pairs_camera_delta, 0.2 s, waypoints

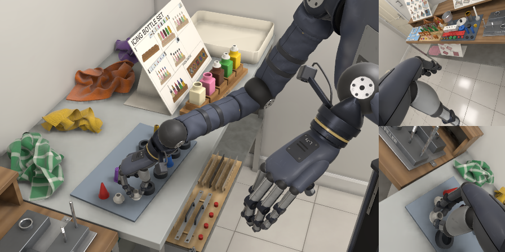R -148 178 1302, 0 78 62, -100 -3 4, 10, tips 14 32 125, 25 57 126, 6 58 125, -9 40 64, -21 39 58. L 145 121 757, 0 79 62, 90 -27 34, 96, tips 15 12 123, 21 -106 124, 4 -106 125, -13 -107 122, -28 -104 102. Camera 997, 0 -79 -62

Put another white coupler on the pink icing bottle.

R: position x=+19 y=-42 z=+25 rotation rx=+0.0 ry=+1.6 rz=+1.2 grip=-10 thumb thumb_x=+2 thumb_y=+10 thumb_z=-3 index index_x=-2 index_y=-6 index_z=-2 middle middle_x=+0 middle_y=-4 middle_z=-2 ring ring_x=+0 ring_y=+0 ring_z=-2 little little_x=+1 little_y=+0 little_z=-3 | L: position x=+0 y=-1 z=+1 rotation rx=-0.1 ry=-0.1 rz=+0.0
